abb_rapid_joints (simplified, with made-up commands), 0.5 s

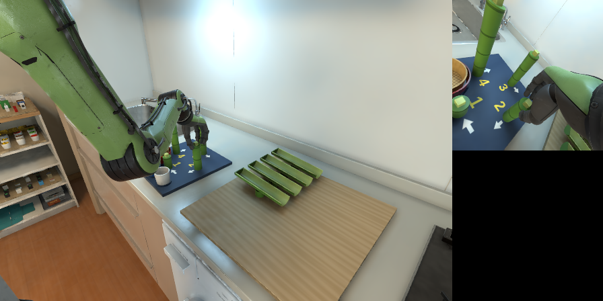R joints 5 16 94 -63 24, 523 -293 126, 3 -3 -100, 94 -35 4, 33, tips 14 23 124, 21 71 125, 4 72 125, -13 66 122. Torso joints 924. Base. Camera -267 -493 532, 87 9 -48, 9 -100 -3
MoveAbsJ [5.2,15.8,94.3,-63.2,23.9], v10, fine, tool0;
g_MoveTo 33.2;
Set_thumb [14.2,23.4,124.1];
Set_index [21.0,71.1,125.3];
Set_middle [3.6,72.1,125.2];
Set_ring [-12.5,65.6,122.0];
Set_torso [923.8];
Set_base [0.0,0.0,0.0];

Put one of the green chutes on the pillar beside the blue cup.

MoveAbsJ [14.2,22.2,96.3,-77.8,22.6], v200, fine, tool0;
g_MoveTo 49.8;
Set_thumb [14.7,13.9,124.1];
Set_index [21.0,79.7,125.4];
Set_middle [3.6,79.1,125.2];
Set_ring [-12.5,79.1,121.6];
